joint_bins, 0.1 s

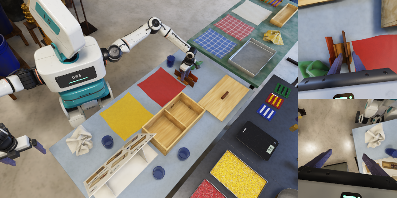R joints 126 64 -111 105 -72 97 -140, 419 -336 244, 0 0 -100, 0 100 0, 128. L joints 55 112 -89 76 112 -63 -21, 166 727 43, 1 0 -100, 35 -94 0, 40. Torso joints 369. Base. Camera 899 41 1211, -48 25 -84, 42 91 4

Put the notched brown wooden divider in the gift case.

128 128 128 128 128 128 128 255 128 128 128 128 128 128 128 0 128 128 128 128
